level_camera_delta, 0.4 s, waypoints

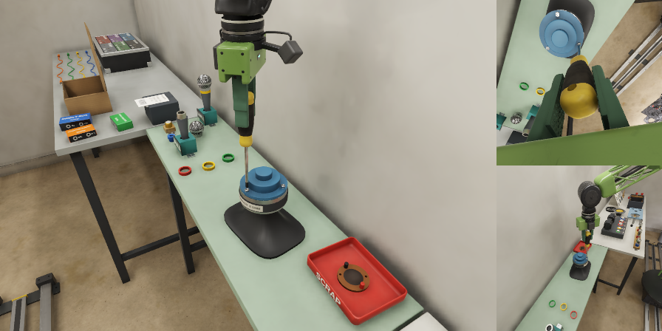R -10 247 497, 0 100 0, -27 0 -96, 33. Base. Camera 530, -1 57 82, 100 2 0

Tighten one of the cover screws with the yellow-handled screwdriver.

R500510499500488500467 B500500500
